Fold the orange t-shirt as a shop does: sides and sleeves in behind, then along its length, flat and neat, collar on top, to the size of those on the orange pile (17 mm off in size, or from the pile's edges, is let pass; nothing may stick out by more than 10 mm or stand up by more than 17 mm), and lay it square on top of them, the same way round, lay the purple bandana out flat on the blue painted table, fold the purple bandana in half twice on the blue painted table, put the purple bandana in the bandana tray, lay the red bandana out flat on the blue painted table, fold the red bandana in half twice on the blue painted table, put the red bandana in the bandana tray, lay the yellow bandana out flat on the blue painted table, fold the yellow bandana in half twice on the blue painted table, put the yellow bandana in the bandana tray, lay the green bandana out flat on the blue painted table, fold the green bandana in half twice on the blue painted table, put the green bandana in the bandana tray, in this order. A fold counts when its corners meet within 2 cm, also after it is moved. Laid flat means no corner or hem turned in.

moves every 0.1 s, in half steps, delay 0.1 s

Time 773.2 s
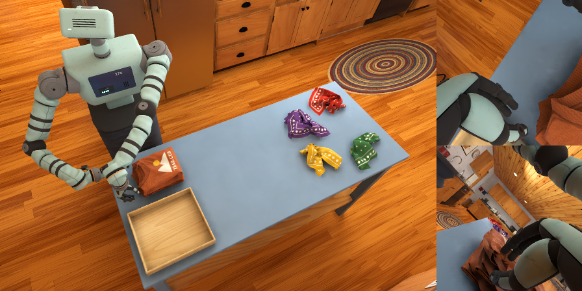C556 R390802417555578530568437538027t513520604i518559605m503559605e291782432 L408802383560579514571440535024t512479605i518442605m503442605e422738451

R493476505494506513500 L493476509494492513500
R493472507494508515500 L493472511494490515500e557482501
R495468507492510515500 L494470513492490517500e557480501
R495466507492510515500 L496468513492488519500e555484503
R495468509492508517500 L496468513492488519500
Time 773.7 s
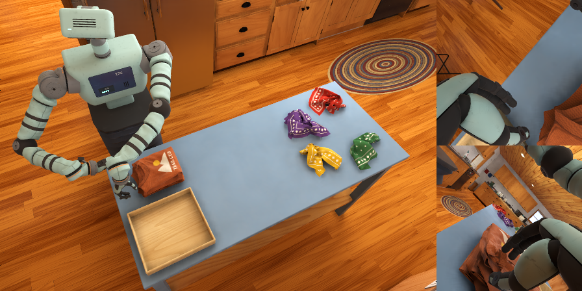C556 R387795417546586521578449536030t513518605i518561605m503561605e285776429 L405795385548587513575452545030t512482605i518439605m503440605e437734450

R495472509494508515500 L495470511494490515500
R495474507494508513500 L495474509494492513500
R497478506495506511500 L497480506495494511500
R499484506497504506500 L499486506497496508500
R500490504
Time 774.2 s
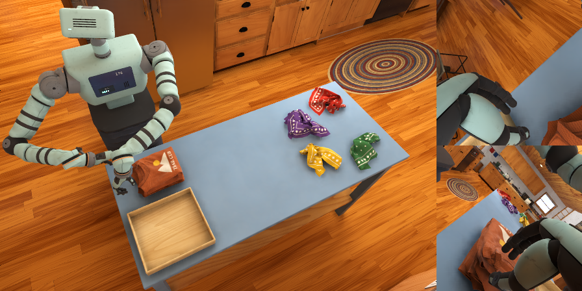C556 R385790418536592514586461533030t513518605i518561605m503561605e282766423 L403789386535593511576464554030t512482605i518439605m503440605e448731452

L500496504500498502500
hold
hold
R502498504498500502500t500505500i500497500m500496500 L502494504
R507498505499500504500t500506500i500491500m500490500 L507492505498498500500
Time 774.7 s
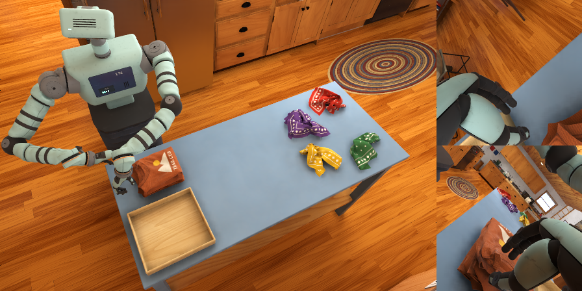C556 R385789418535593513587462533030t513518605i518561605m503561605e282766423 L403789387534593512576466555030t512482605i518439605m503440605e449731452

R515496506499500504500i500489500m500489500 L511490507498496502500
R521496507499500506500t500505500i500496500m500495500 L517490510499496504500
R523496507497500508500t500504500i500496500m500496500 L522488511499494504500
R527496509495500509500t500504500i500498500 L524484513499492504500
R530496510495500511500t500502500i500498500 L526482515499492504500
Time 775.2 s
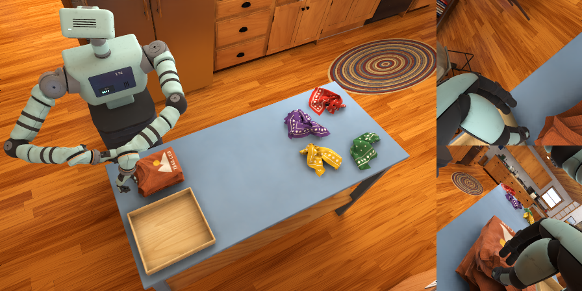C556 R389789419531595511588467533014t513525605i518552605m503551605e286764419 L407787388531594511575468558030t512482605i518439605m503440605e454730454

R532496512495500511500t501508498i500494499m501497499 L528482515499492506500
R536496512495500511500t500502499i500499499m500499499 L532482516499490506500
R536498512496500513500t500501500i500500501m500501500 L536480518499488506500
R536496514496500513500t499498501i500502501 L536480518497488506500
R534496514496500513500 L539480519497488508500
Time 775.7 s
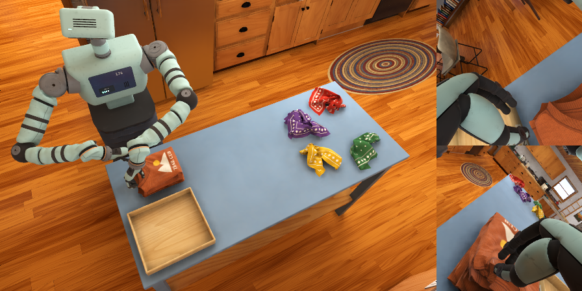C556 R399789421519598507592480535007t513530604i518549605m503549605e297763412 L416782392524596512570474566030t512482605i518439605m503440605e465728458

R532496512495500511500 L539480519497488508500
R530496512495500511500 L539482519499488506500
R526498513495500509500 L541484519499488506500
R522498511497500508500t500504500i500496500m500497500 L539484519497488508500
R519500510497500508500t500506500i500494500m500495500 L537486520497488508500
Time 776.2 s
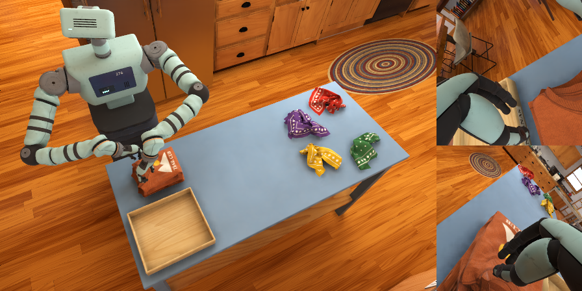C556 R406789424510599504593490535008t513529605i518549606m503550605e310760407 L425779396517598512564480574030t512482605i518439605m503440605e477727466

R517504510497500506500i500493500m500495500 L537488520499488506500
R518512512497500506500t500506500m500495500 L536490518499488506500
R515518510497500506500t500503499i500496499m500499500 L534494518499490506500
R513520510497500504500t501509496i499492497m500497498 L531496518499490504500
R513520508499500504500t502516493i499489495m501495497 L531496518498488502500e521492526
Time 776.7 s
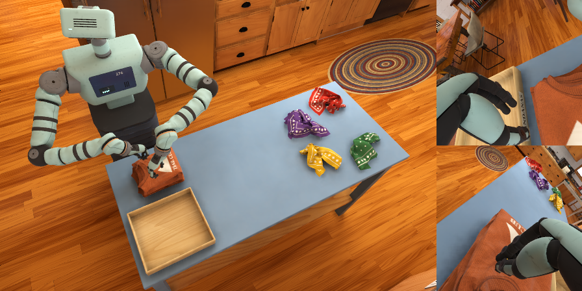C556 R411793426502600501593498535000t512535605i518543606m503544605e318759406 L436776401508599511556486582030t512482605i518439605m503440605e486727475

R509520507499500504500t501509497i499493498m500497499 L533496520498488500500
R504520503t501503500i499497499m500499501 L533496522496488500500
R500518504 L533498524496486500500
R498514502t501502499i499497499m500499500 L535498526498486500500
R496514500i500497499 L538498528498486500500
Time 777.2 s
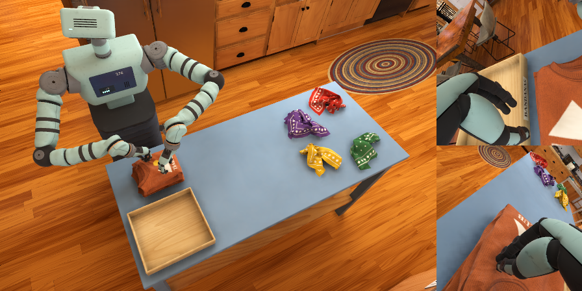C556 R413799427500600500594500535000t512536605i518543606m503543605e321762407 L446776406506599509545489589030t512482605i518439605m503440605e492725484

R494514499 L538496528498486500500
R494510499t501504498i500495498 L538496530498486500500
R494506499t502511496i499491496m500497498 L538498532498484500500
R494504499t503517493i498487494m501495497 L538498532498484500500
R492500499t503519492i498487494m501495497 L538498532498486500500
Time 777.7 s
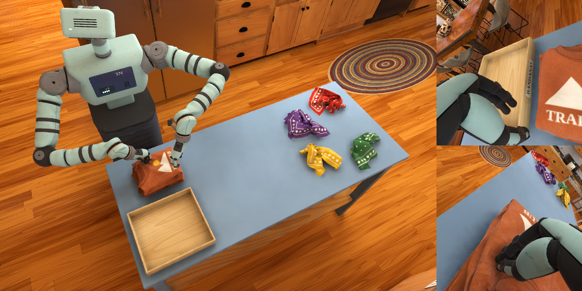C556 R412802427500600500593500535000t512536604i518542605m503542605e319764409 L456776413504600508534492594030t512482605i518439605m503440605e499723495

R490498497 L538496530498486500500
R489500495i498487494 L536496532498486500500
R489500495t504516493 L536496532496486500500
R487498496500500498500 L536496530496484500500
R485498494 L536498530498486500500
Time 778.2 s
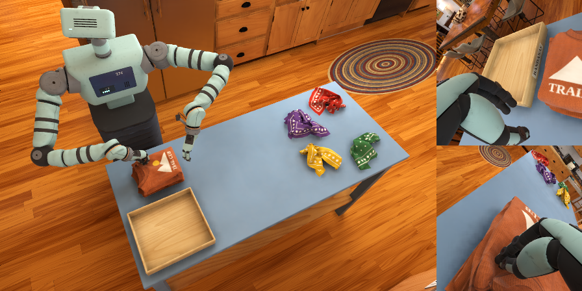C556 R410803425500600500594500535000t511540603i519539605m504542605e317764409 L468776422502600505519495598030t512482605i518439605m503440605e503721508

R485498492502500498500i497489495m500494497 L534498530498486500500
R485498492 L532498530498486500500
R485498492 L532496530498488500500
R485498492500500498500 L530496529498488500500
R483498492i499489495 L528498527498488500500
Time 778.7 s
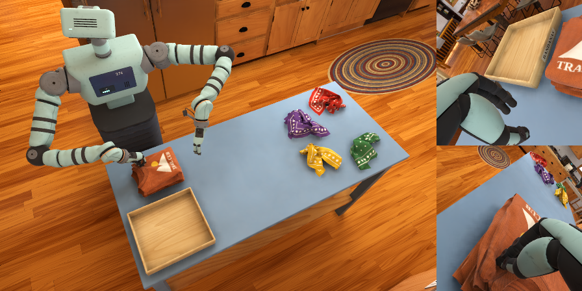C556 R406803423501600501594498535000t510540603i517539604m503543605e312764409 L478776430501600503506497600030t512482605i518439605m503440605e504719520

R483498492502500498500 L527498525498490500500
R483500492502500498500 L525496523498490500500
R483500492500500498500 L521496522498490500500
R483498492500500496500 L519498520500492500500
R483498490 L516496518500494500500
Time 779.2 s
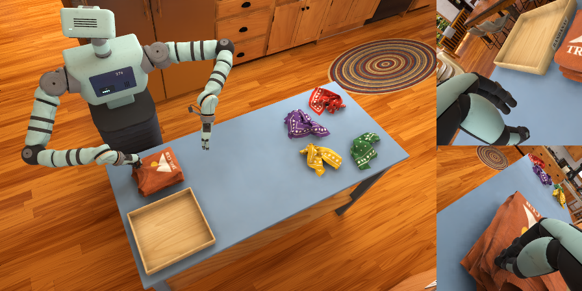C556 R402804420504600501593496535000t511541603i518538604m503543605e307764410 L485776436500600501496499600030t512482605i518439605m503440605e504717528

R483500490502500498500 L516496514498494500500
R480500488 L512498513498494500500
R480500488502500498500 L509498511500496500500
R480502488501500496500 L505496507500498500500
R480502488 L503496506500498500500
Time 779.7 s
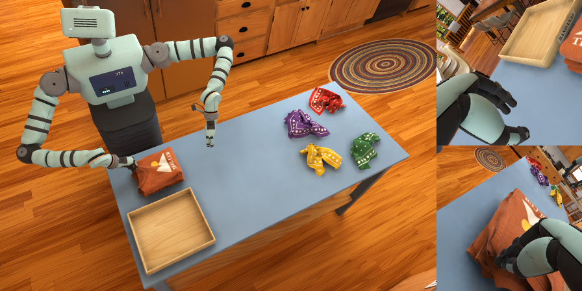C556 R398804417506600503593493535000t511541603i518538604m503543605e302763411 L489776440500600500491500600030t512482605i518439605m503440605e503715533

R483500492500500496500
R487498496501502496500
R490492499502504498500
R492488501500506500500
R492480503500510500500
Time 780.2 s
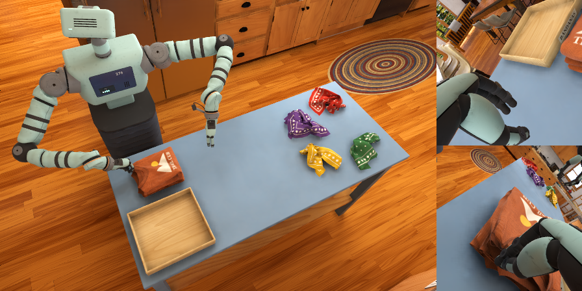C556 R394804415509600503594490533000t511541603i518538604m503543605e297763413 L489776440500600500491500600030t512482605i518439605m503440605e503715534

R493472507500514500500e488496501
R493468509500514500500t502502500i499500500m500498499
R491466507500514500500t501498501i500503501m500500501
R491464507500516500500
R493464509500516500500t501499500i501502501
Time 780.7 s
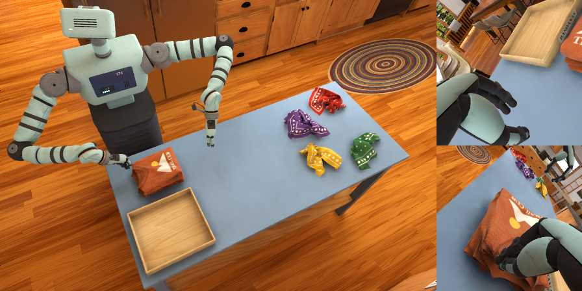C556 R392797417509600502597490521000t510539604i518540605m503543606e294761413 L489776440500600500491500600030t512482605i518439605m503440605e503715534

R495466509500512500500t501498500i501502501
R495472507500510498500m500499499
R495478505500508500500t501499500
R497486504500506500500t501500500i500499500
R498492502t501501500
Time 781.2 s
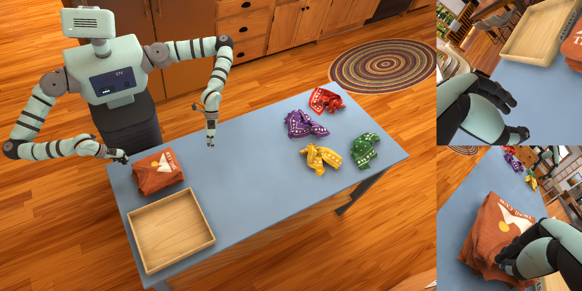C556 R391790418510600501599490511000t511538603i519541605m503543606e292757412 L489776440500600500491500600030t512482605i518439605m503440605e503715533

Rm500499500
hold
Ri500501500
Rt500500499
hold
R496498502t500501499i500499500m500498499 L496496500
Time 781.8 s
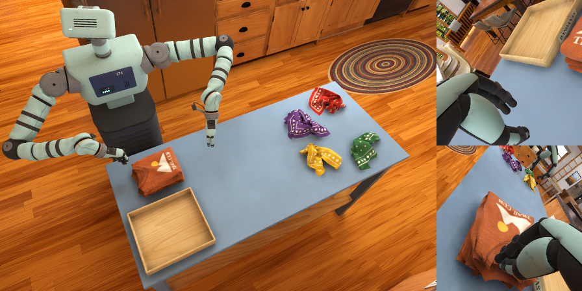C556 R391789418510599501599490510000t511538603i519542605m503543606e292756412 L489776440500600500491500600030t512482605i518439605m503440605e503715533

hold
hold
L498498500
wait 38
Rt501502500
Rm501498499
hold
Rt500501500m501499499
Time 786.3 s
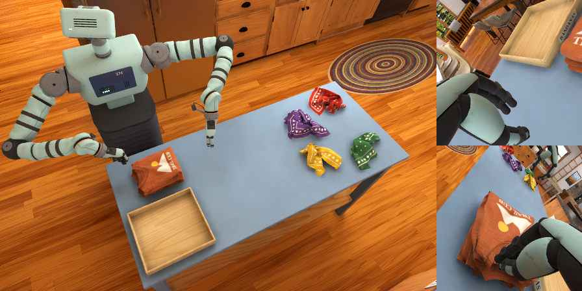C556 R391789418510599501599490510000t511538603i520541605m503543606e291756412 L489776440500600500491500600030t512482605i518439605m503440605e503715533

Rm500499499
hold
Rt500499500i500501500
Rt502502499i501504501m500499500
Rt521510495i503526503m499512504
Rt536521485i506552497m497546505
Rt538531474i505570482m499569493
Rt522537465i504560474m502569480
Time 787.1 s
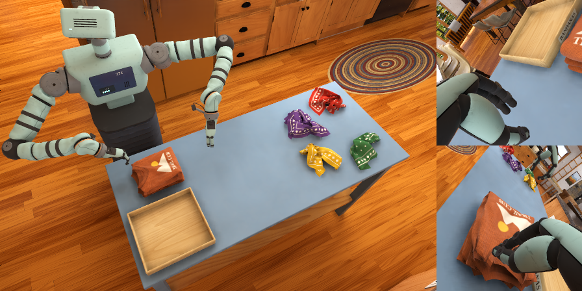C556 R391789418510599501599490510008t536549597i524571608m501568612e291756412 L489776440500600500491500600030t512482605i518439605m503440605e503715533

Rt504532469i500536477m503546475
Rt495521479i498514487m502523482
Rt495510491
Ri498504496m500504496
Rt498502500i499503497m501502498 L498496502
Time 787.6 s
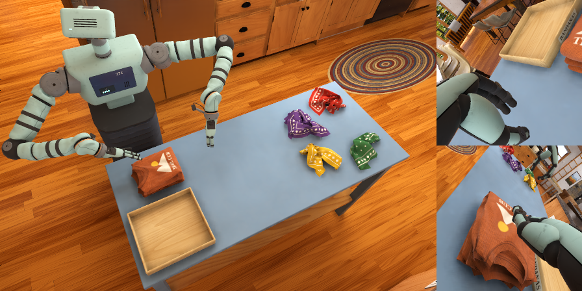C556 R391789418510599501599490510025t547586562i524618585m503628587e291756412 L489776440500600500491500600030t512482605i518439605m503440605e503715533

R502498500500504500500m501502498 L500496504500498500500
R506496501500508498500i500502497 L503496506
R510496503500510496500i500502497 L507496509500498500500
R514498500500514496500i500501498 L509496511500496500500
R518498500499518494500t501500500i499500500 L512496513500494500500
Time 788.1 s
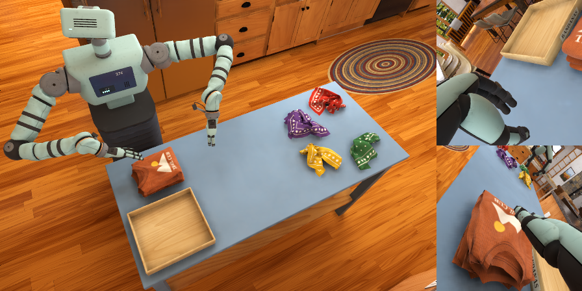C556 R393789418512599500599488503026t545587562i523621581m504630584e292757412 L490776441500600500489500599030t512482605i518439605m503440605e503714534

R522496501497520492500m500499500 L516496514500494498500
R524496501497522492500 L518496516500494498500
R527498503499524492500m500499501 L518496518500492500500
R527498503499524492500 L521494520500492500500
R529496502497526492500 L523494519500492500500
